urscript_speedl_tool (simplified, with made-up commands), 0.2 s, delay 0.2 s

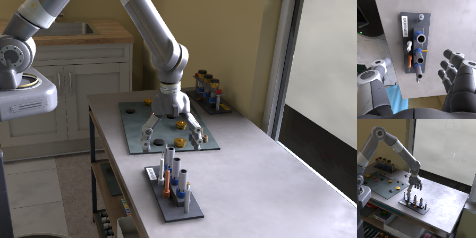R 13 585 1093, 7 100 2, 96 -7 25, 131, tips 0 -79 176, 30 75 178, 0 75 178, -30 74 178. Base. Camera 759, 3 42 91, 100 -6 0

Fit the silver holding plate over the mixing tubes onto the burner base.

speedl(in_tool([0.225, 0.083, 0.033, 0.04, -0.01, 0.00]), a=5)
rq_move(81)
set_thumb([0.000, 0.023, 0.001])
set_index([0.000, -0.034, 0.000])
set_middle([0.000, -0.033, 0.000])
set_ring([0.000, -0.034, 0.000])
set_base([0.000, 0.000, 0.00])
